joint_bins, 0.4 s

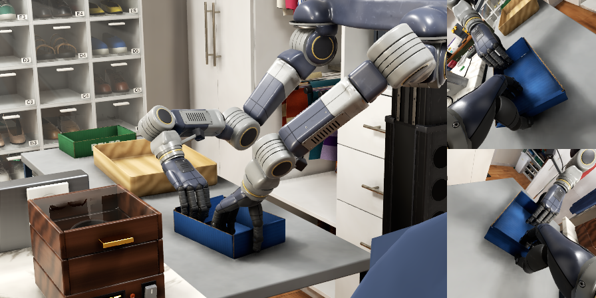R joints 6 50 -31 55 63 -92 -78, 534 -19 885, 0 5 -100, -19 98 5, 13, tips 15 35 122, 21 63 124, 4 63 124, -13 63 122, -28 64 109. L joints 37 98 -132 79 -24 33 101, 503 152 877, -1 3 -100, -24 97 3, 62, tips 15 -9 124, 20 -89 125, 4 -82 125, -13 -81 122, -27 -83 109. Torso joints 606. Base. Camera 1221 1448 1466, -45 -86 -25, -88 47 -2

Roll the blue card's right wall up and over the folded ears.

130 127 133 123 136 127 121 0 128 132 127 128 124 127 128 124 127 128 124 127 128 127 128 128 128 128 128 128 128 128 155 128 128 128 128 128 128 128 128 128 128 128 128 128 128 128 128 128 128 128
